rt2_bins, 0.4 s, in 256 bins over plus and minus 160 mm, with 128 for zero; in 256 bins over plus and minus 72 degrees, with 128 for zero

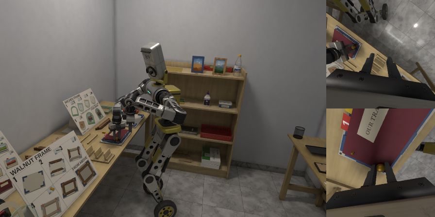R 381 113 47, 0 0 -100, -99 -17 0, 24. L 338 368 238, -5 -26 -97, 19 95 -26, 36. Base. Camera 611 1634 846, -34 -88 -34, -94 34 6

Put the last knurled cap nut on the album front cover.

0 128 128 137 128 128 128 150 128 128 128 128 128 128 172 128 128 128
